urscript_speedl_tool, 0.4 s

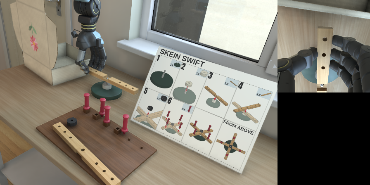R -170 478 997, 5 100 2, 60 -4 80, 22, tips 0 -23 175, 30 22 178, 0 22 178, -30 22 178. Camera 560, 6 50 86, 99 -11 0

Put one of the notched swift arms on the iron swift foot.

speedl(in_tool([0.000, -0.001, 0.021, 0.00, 0.00, 0.00]), a=5)
rq_move(243)
set_thumb([0.000, 0.000, 0.000])
set_index([0.000, 0.000, 0.000])
set_middle([0.000, 0.000, 0.000])
set_ring([0.000, 0.000, 0.000])
